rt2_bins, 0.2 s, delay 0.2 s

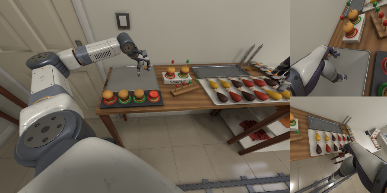R 613 -147 264, 0 0 -100, 100 0 0, 96, tips 15 -12 123, 21 106 124, 4 106 125, -13 107 122, -28 104 102. L 556 404 106, -1 -1 -100, -100 7 1, 72, tips 15 -3 124, 23 -90 126, 7 -90 125, -10 -40 66, -22 -39 59. Base. Head 38 47. Camera 113 49 473, 54 42 -73, 61 -79 0

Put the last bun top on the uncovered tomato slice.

0 128 128 128 128 128 128 0 128 128 128 128 128 128 128 128 128 128 128 128 128 128 128 161 146 120 128 128 128 61 128 128 128 128 128 128 128 128 128 128 128 128 128 128 128 128 128 128 128 128
